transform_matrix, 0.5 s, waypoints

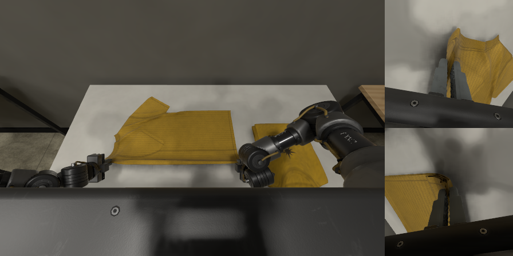R 331 -229 62, 51 0 -86, -86 0 -51, 5. L 332 405 63, 51 0 -86, 86 0 51, 7. Base. Head 0 60. Camera 116 0 772, 50 0 -87, 0 -100 0
right matrix: -0.002 -0.863 0.505 0.331 -1.000 0.003 0.001 -0.229 -0.002 -0.505 -0.863 0.062; gripper: 0.005
left matrix: -0.003 0.862 0.507 0.332 1.000 0.001 0.005 0.405 0.004 0.507 -0.862 0.063; gripper: 0.007
base: 0.000 0.000 0.000
head: -0.001 1.050

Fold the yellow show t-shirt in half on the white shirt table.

right matrix: -0.002 -0.846 0.533 0.300 -1.000 0.003 0.001 -0.229 -0.002 -0.533 -0.846 0.037; gripper: 0.006
left matrix: -0.002 0.843 0.537 0.300 1.000 0.000 0.004 0.405 0.003 0.537 -0.843 0.038
